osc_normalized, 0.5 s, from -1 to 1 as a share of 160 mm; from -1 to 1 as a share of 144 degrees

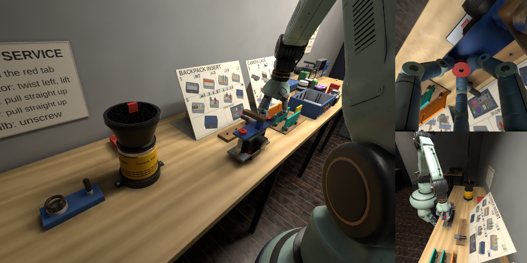R 303 -372 958, 0 1 -100, 98 22 0, 21, tips 0 -18 145, 17 8 146, -15 10 146. Base. Camera 35 284 1278, 59 -60 -53, -68 -73 7

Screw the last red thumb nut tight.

[0.000, 0.000, -0.002, 0.003, 0.000, -0.416, 0.92, 0.000, 0.000, 0.000, 0.000, 0.000, 0.000, -0.008, -0.005, -0.001, 0.000, 0.000, 0.000]
